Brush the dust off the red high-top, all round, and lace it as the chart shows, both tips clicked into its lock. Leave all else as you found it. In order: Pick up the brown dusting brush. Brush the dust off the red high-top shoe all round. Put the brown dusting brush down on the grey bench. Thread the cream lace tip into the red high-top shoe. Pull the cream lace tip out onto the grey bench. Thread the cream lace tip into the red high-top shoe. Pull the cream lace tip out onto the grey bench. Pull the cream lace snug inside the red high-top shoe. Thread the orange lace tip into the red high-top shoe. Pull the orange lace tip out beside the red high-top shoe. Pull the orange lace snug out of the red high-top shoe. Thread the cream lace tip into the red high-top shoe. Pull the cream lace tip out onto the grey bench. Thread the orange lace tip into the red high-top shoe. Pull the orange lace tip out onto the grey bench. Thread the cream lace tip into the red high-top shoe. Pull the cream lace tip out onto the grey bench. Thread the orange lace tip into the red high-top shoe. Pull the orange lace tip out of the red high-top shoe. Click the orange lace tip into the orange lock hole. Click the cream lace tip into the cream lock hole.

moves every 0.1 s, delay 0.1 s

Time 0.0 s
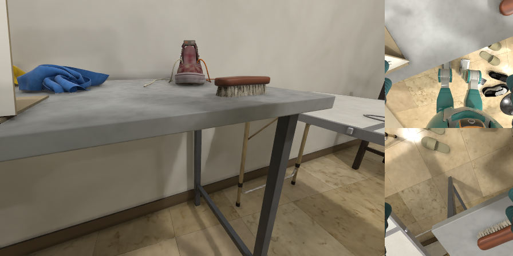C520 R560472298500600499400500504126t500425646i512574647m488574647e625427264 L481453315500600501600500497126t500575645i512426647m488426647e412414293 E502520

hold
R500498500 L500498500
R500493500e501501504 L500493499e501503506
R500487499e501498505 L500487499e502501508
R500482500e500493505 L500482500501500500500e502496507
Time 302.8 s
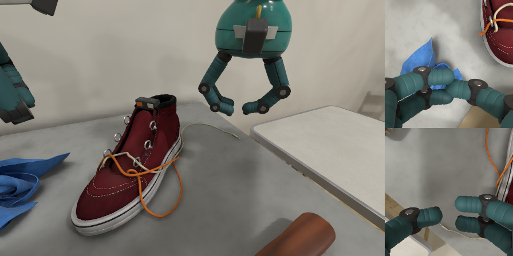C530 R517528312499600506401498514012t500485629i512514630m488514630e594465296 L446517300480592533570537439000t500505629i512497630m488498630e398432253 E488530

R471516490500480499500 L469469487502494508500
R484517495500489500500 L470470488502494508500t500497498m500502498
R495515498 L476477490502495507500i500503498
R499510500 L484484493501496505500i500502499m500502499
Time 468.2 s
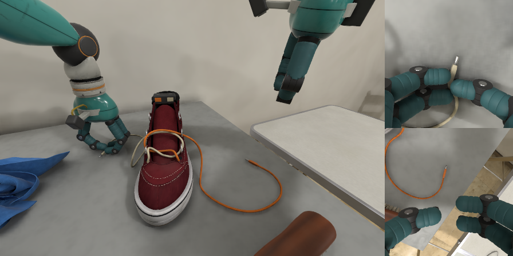C530 R538521316498599517546486588014t500484629i512515631m488515630e611463287 L449562336500600500400500506000t500510629i512494631m488497629e424468275 E488530

hold
L500497500
L500492499500499500500
L501484497500495500500
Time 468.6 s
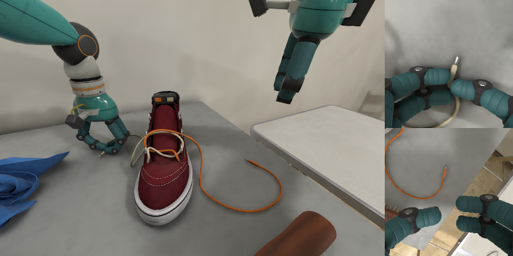C530 R538521316498599517546486588014t500484629i512515631m488515630e611463287 L449561336500600500400500506000t500510629i512493631m488498629e424468275 E488530

L503479493501489501500
L506475484502477502500
L509474475503464503500e494456494
L510473470504457503500e501448493
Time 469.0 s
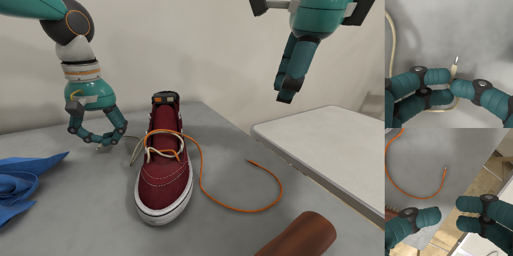C530 R538521316498599517546486588014t500484629i512515631m488515630e611463287 L451552331498600502402498481000t500510629i512493631m488498629e420459274 E488530

L512473467505454502500e506448491
L512474467506453501500e509452490
L512472467506452501500e514453488
L517472474506454500500e517462490
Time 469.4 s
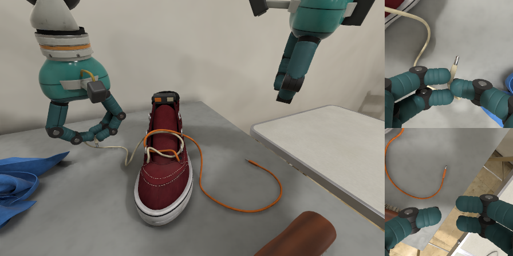C530 R538521316498599517546486588014t500484629i512515631m488515630e611463287 L456541319493599508428501430000t500510629i512493631m488498629e422437270 E488530

L525470486507458500500e523469492
L531476498506461500500e531479497
L536479508507463499500
L536489512508460498500
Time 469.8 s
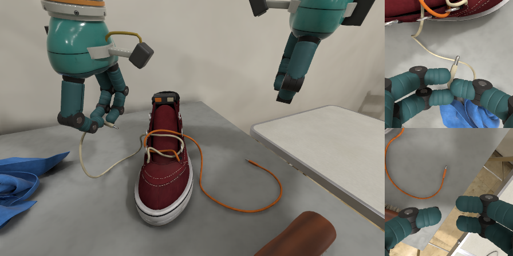C530 R538521316498599517546486588014t500484629i512515631m488515630e611463287 L467529313487598512490511401000t500510629i512493631m488498629e432423267 E488530

L532499512510455498500
L530504511512452497500e539505505
L529506510513452496500e539507503
L525506509511458496500e532508502
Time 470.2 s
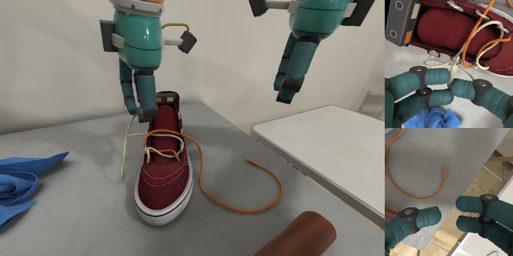C530 R538521316498599517546486588014t500484629i512515631m488515630e611463287 L481528318482597517553524418000t500510629i512493631m488498629e449422268 E488530

L518503507509470497500e519508502
L511504503506482498500
L504501501503493499500
hold
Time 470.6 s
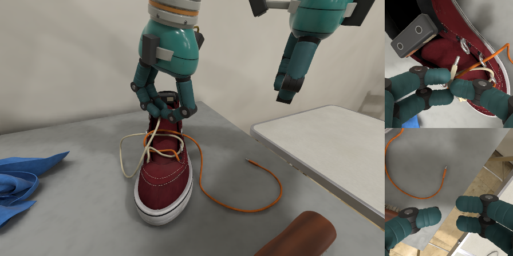C530 R538521316498599517546486588014t500484629i512515631m488515630e611463287 L488529320479596520580529448000t500510629i512493631m488498629e459425269 E488530

hold
L500500500500500500500
hold
L500501500
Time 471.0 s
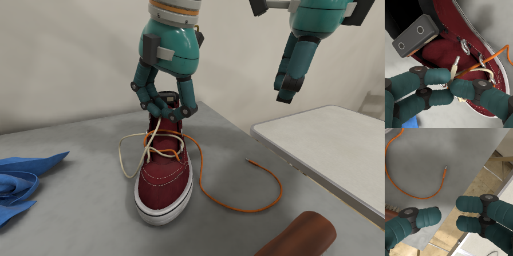C530 R538521316498599517546486588014t500484629i512515631m488515630e611463287 L488529320479596520580529448000t500510629i512493631m488498629e459425269 E488530

L500503500
L500506500500501500500
L501507500500502500500
L501507500
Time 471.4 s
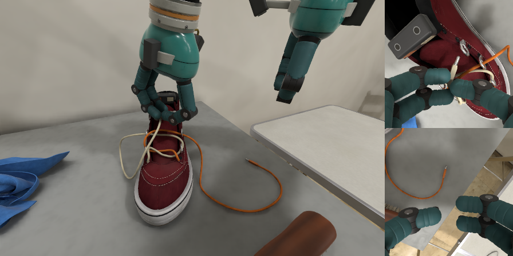C530 R538521316498599517546486588014t500484629i512515631m488515630e611463287 L488531320479596520580529448000t500510629i512493631m488498629e460426269 E488530

L501505501
L502503502
L503501502501501500500
L503501502503501500500
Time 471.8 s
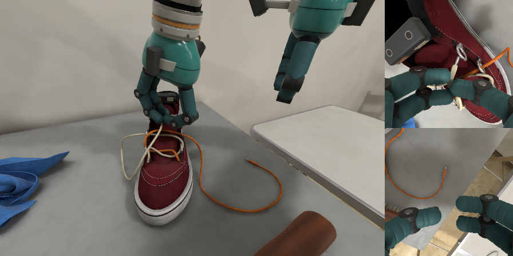C530 R538521316498599517546486588014t500484629i512515631m488515630e611463287 L489533321479596520580529447000t500510629i512493631m488498629e460428270 E488530

L503500503504501500500e502499499
L504501503505502500500e500499499
L504501503506502499500e502498499
L503501503507502499500e504497498
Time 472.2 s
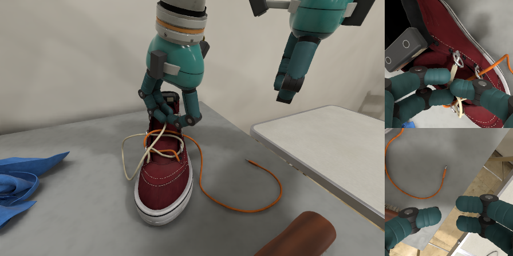C530 R538521316498599517546486588014t500484629i512515631m488515630e611463287 L490533322480594527578532447000t500510629i512493631m488498629e461428270 E488530

L503501503508502500500e504497498
L504500503508502500500
L504501503507502500500e506498498
L503499503506502500500e504498498
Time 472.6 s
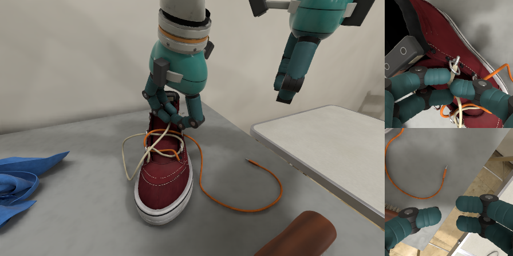C530 R538521316498599517546486588014t500484629i512515631m488515630e611463287 L492533324481591538577537448000t500510629i512493631m488498629e463426269 E488530

L502500502505502499500
L501500501
hold
Lt500498499i500504499
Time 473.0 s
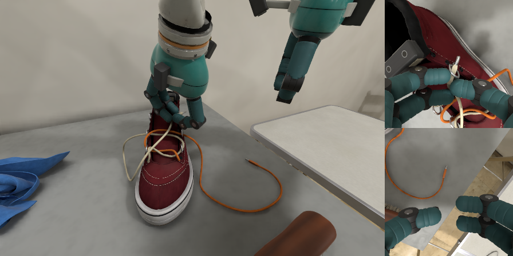C530 R538521316498599517546486588014t500484629i512515631m488515630e611463287 L493533325483588544576540449000t500510629i512493631m488498629e465425268 E488530

Li500503499m500500501
Li500504498
Li500503498m500499500
Lt500501499i500498499m500495500
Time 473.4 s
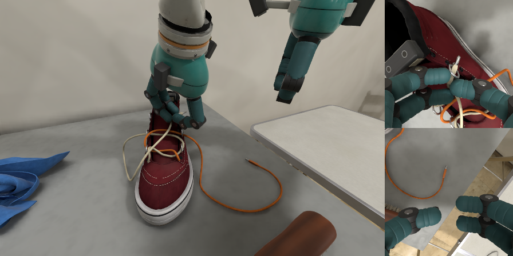C530 R538521316498599517546486588014t500484629i512515631m488515630e611463287 L493533324483588544576540449000t500510629i512493631m488498630e465425268 E488530

Lt500504500i500494499m500490500
Li500493500m500490501
Lt500505501
hold
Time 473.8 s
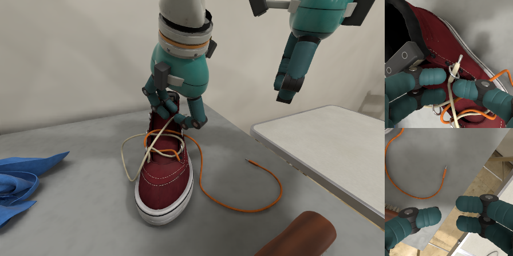C530 R538521316498599517546486588014t500484629i512515631m488515630e611463287 L493533325483588544576540449007t500513629i512488631m488489630e465425268 E488530

Li500498500
Lt500500501
Lt500499500
hold
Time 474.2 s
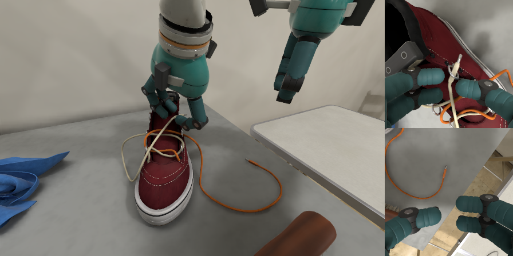C530 R538521316498599517546486588014t500484629i512515631m488515630e611463287 L493533325483588544576540449011t500515630i512487630m488487631e465425268 E488530

Li500498501
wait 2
L500499500
L501497499i500497501
L500493497
L499489494
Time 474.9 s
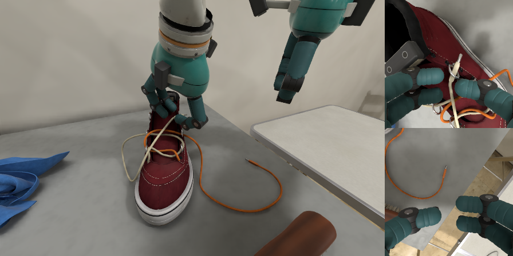C530 R538521316498599517546486588014t500484629i512515631m488515630e611463287 L493533324483588544576540449011t500515630i512486631m488487631e465425268 E488530

L490483491i500501500
L478476489
R494501501499499500500 L466472488499502501500
R486503504498498499500 L460473488497506502500e454477488
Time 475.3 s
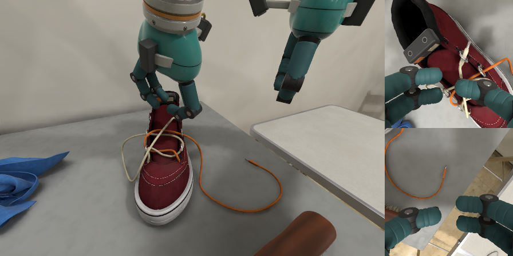C530 R538521316498599517546486588014t500484629i512515631m488515630e611463287 L488525321483588544576540449011t500515629i512486631m488487631e460417265 E488530

R475505508497496499500 L457481492492516505500e434493495
R465507511496494499500 L457492497487527508500e418516502
R461509512494493498500 L457501501484534509500e422529502
R462507512495493498500 L459502503485537508500e434531497
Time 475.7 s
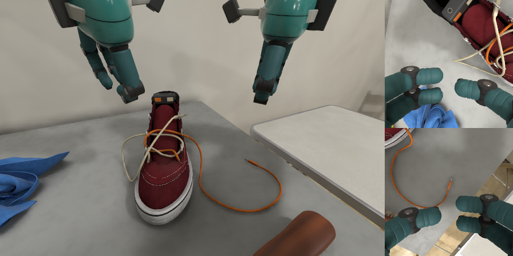C530 R528523319498599512541490591014t500484629i512515631m488515630e602466293 L471517317486592538559538429011t500514629i512486631m488487631e434415262 E488530

R464507510495493499500 L462504503485538506500e444532494
R466508509495494499500 L463505502486538505500e454531493
R467507510496495500500 L463504503487539504500e459532491
R469508508497495500500 L464504503488539503500e464536492
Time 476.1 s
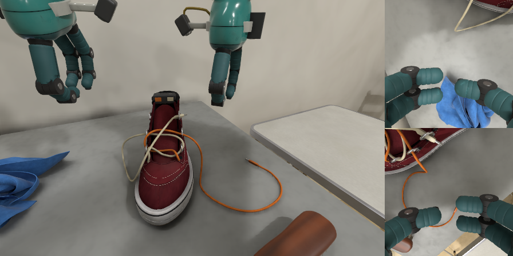C530 R512526324500600504532497595014t500484629i512515631m488515630e584469300 L454519318493597523509524403011t500514629i512486631m488487631e409428260 E488530

R473510505498496500500 L468504503490534501500e474529493
R479511502499498500500 L476503502492526500500
R487509501 L487501501496515500500
R493507500
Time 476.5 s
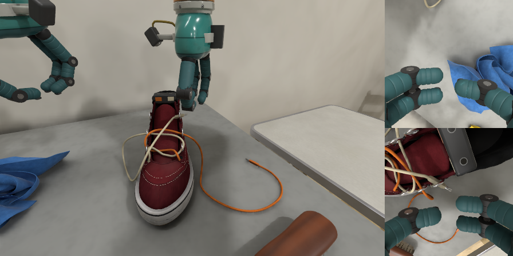C530 R501530326500600500526500596014t500484629i512515631m488515630e572472302 L440520319499600510461509408011t500514629i512486631m488487631e398439257 E488530

R496504500
hold
R500500500
hold
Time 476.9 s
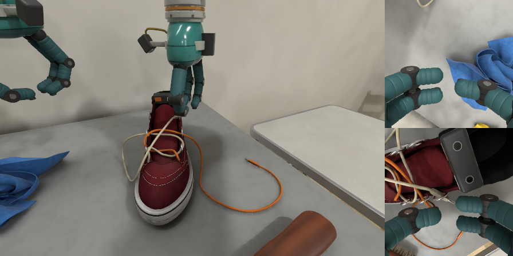C530 R499532326500600500526500596014t500484629i512515631m488515630e570473302 L439520319499600509457508410011t500514629i512486631m488487631e397440257 E488530

hold
R501501500501498502500
R501502500503495503500
R501504501503494504500
R500506501503494504500
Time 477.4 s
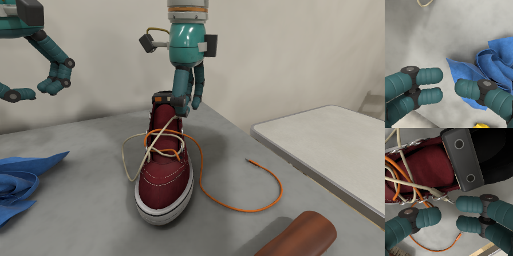C530 R499532326498600502523499597014t500484629i512515631m488515630e572473302 L439520319499600509457508410011t500514629i512486631m488487631e397440257 E488530

R500508501502496503500
R499507500
R499505500
R499503500
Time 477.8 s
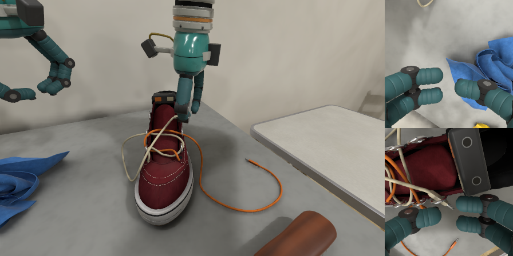C530 R499535326493600504517497598014t500484629i512515631m488515630e574475301 L439520319499600509457508410011t500514629i512486631m488487631e397440257 E488530

hold
R500501500
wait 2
Rt500505500i500496500m500496500
Ri500495500m500495500
